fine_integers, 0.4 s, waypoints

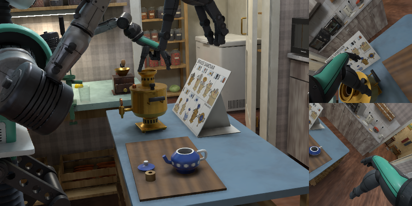R 366 -470 467, 1 0 -100, 100 1 1, 96, tips 15 -12 123, 21 106 124, 4 106 125, -13 107 122, -28 104 102. L 599 237 291, 0 0 -100, -97 25 0, 96, tips 15 13 123, 24 -106 124, 7 -106 125, -10 -40 66, -21 -39 59. Base. Camera -4 -1128 546, 39 88 -26, 91 -41 -5
36608,-47010,46740,22099,22295,81,9600,1494,-1203,12306,2112,10564,12425,394,10632,12533,-1255,10667,12163,-2816,10435,10223,59937,23682,29150,-19250,24768,39,9600,1523,1251,12292,2392,-10551,12400,654,-10606,12512,-978,-4027,6595,-2104,-3946,5933,0,0,0

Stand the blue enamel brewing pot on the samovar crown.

36601,-47012,46750,22097,22294,89,9600,1492,-1200,12307,2113,10562,12425,393,10631,12533,-1256,10666,12164,-2816,10434,10224,57552,10578,22674,-21903,22504,-39,9600,1540,1271,12277,2418,-10573,12478,651,-10626,12509,-1006,-4044,6581,-2151,-3948,5879,-1,17,5
